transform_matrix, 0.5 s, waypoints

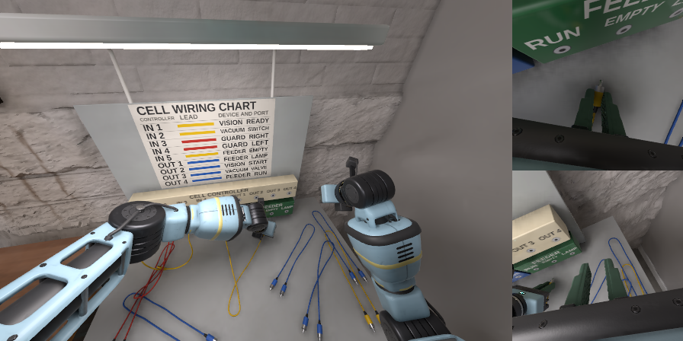R 513 -238 249, 66 -1 -75, -1 -100 0, 21. L 542 -31 23, 39 -16 -91, -36 -93 1, 12. Base. Head 0 34. Camera 98 0 641, 83 0 -56, 0 -100 0
right matrix: 0.748 -0.014 0.664 0.513 -0.010 -1.000 -0.009 -0.238 0.664 0.000 -0.748 0.249; gripper: 0.021
left matrix: 0.847 -0.364 0.387 0.542 -0.326 -0.931 -0.162 -0.031 0.419 0.011 -0.908 0.023; gripper: 0.012
base: 0.000 0.000 0.000
head: 0.000 0.600

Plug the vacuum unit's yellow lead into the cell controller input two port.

right matrix: 0.747 -0.014 0.665 0.513 -0.011 -1.000 -0.009 -0.238 0.665 0.000 -0.747 0.249
left matrix: 0.875 -0.270 0.401 0.537 -0.239 -0.963 -0.125 -0.016 0.420 0.013 -0.907 0.167; gripper: 0.000
